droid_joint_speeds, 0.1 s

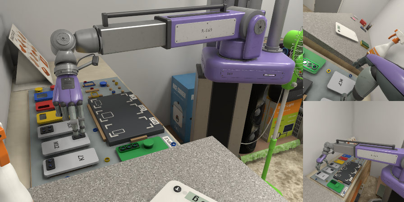R joints 59 89 196 37 -83 -83, 501 -523 145, 0 0 -100, 93 37 0, 84, tips 15 -2 122, 24 97 121, 6 98 123, -9 32 79, -18 32 71. Torso joints 696. Base. Camera 1094 -257 526, -89 -8 -45, -9 100 0

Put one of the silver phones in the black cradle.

[-0.05, -0.22, 0.136, 0.01, 0.02, -0.37, 0.10, 0.000, 0.000, 0.000, 0.000, 0.000, 0.000, 0.000, 0.000, 0.000, 0.000, 0.000, 0.000, 0.000, 0.000, 0.000, 0.000, 0.000, 0.000, 0.00]
